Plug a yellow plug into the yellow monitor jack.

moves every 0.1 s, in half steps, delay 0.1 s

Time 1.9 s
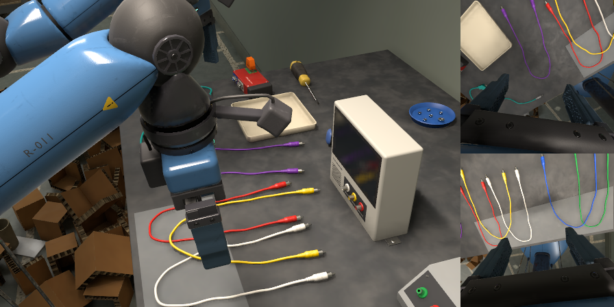C535 R486595345507599511518509402094e412561307 L475595445505600501446504416094e403562411

hold
L505500496499502496500
L511500490498506488492
L524500477495512474500
L540498461491518461483
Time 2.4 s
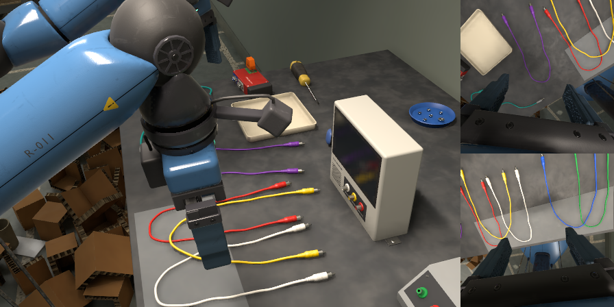C535 R486595345507599511518509402094e412561307 L477595443512599500444507418092e402563410

L553498446484520448500
L563498430479518438491
L565500419474514435500
L563500413470508438490
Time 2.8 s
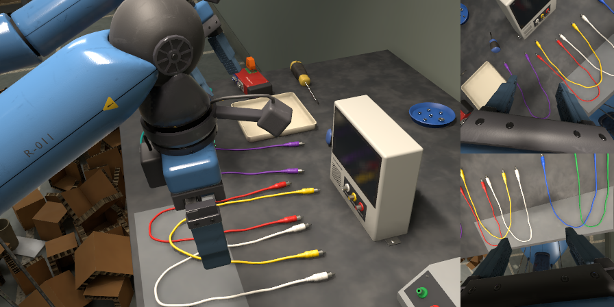C535 R486595345507599511518509402094e412561307 L489595430549586483438521424068e392563405

L557504413468502443500
L551508413464496449491
L543514416462490456500
L535518416464486464490
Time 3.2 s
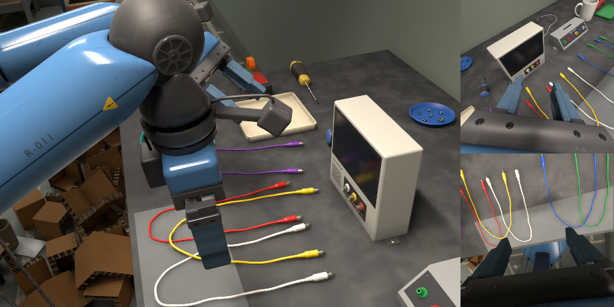C535 R486595345507599511518509402094e412561307 L501597410578553466448524418049e382563401

L529526418468482473500
L524534422468478481491
L519544426473476490500
L516554429478474499500
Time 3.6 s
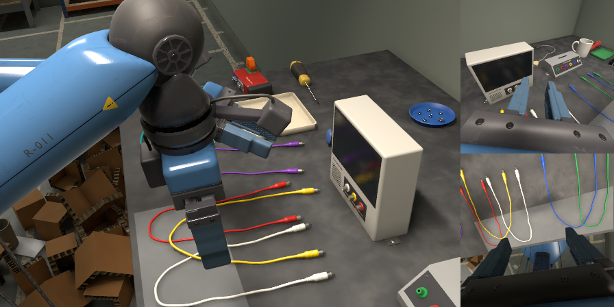C535 R486595345507599511518509402094e412561307 L507603393590530469464511407030e378562403

L510552444485478505500
L505540465491484505500
L503532478494486506500
L502532480496488508497
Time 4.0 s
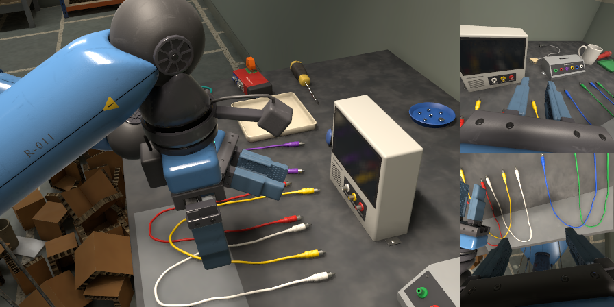C535 R486595345507599511518509402094e412561307 L510613383593530480479501402030e382563407

L502530480497490510500
L504540482498484513497
L506560481499476522500
L506570481501470527500
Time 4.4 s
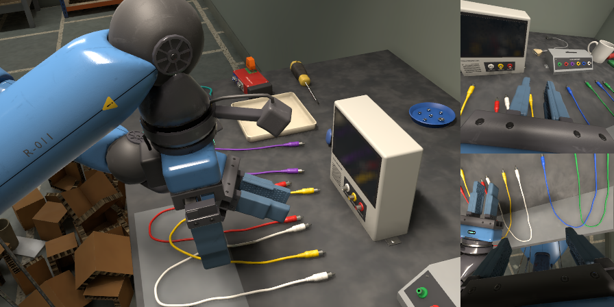C535 R486595345507599511518509402094e412561307 L510621379592537490491497400027e387563407

L505562490503472527500
L503548497503478522500
L500532500503486516500
L501516502501492510500
